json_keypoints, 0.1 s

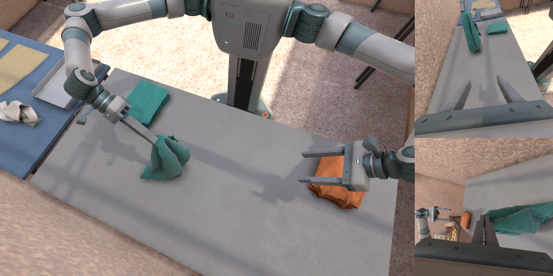R 678 -118 339, 12 77 -62, 0 -62 -78, 3. L 575 365 306, 8 -70 -71, -100 -5 -6, 77. Base. Camera 855 193 979, -35 -21 -91, -39 92 -6
{"right": {"points": [663.8, -211.5, 413.1, 678.5, -111.2, 347.8, 678.4, -125.8, 329.6]}, "left": {"points": [565.5, 448.5, 391.1, 526.9, 362.5, 302.6, 623.3, 367.4, 308.6]}, "base": [0.0, 0.0, 0.000]}

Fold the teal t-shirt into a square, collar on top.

{"right": {"points": [654.4, -176.4, 384.5, 668.4, -77.2, 317.5, 668.2, -91.4, 300.2]}, "left": {"points": [566.2, 450.9, 387.6, 527.3, 368.7, 295.6, 623.7, 373.4, 301.5]}, "base": [-0.1, 0.1, 0.000]}
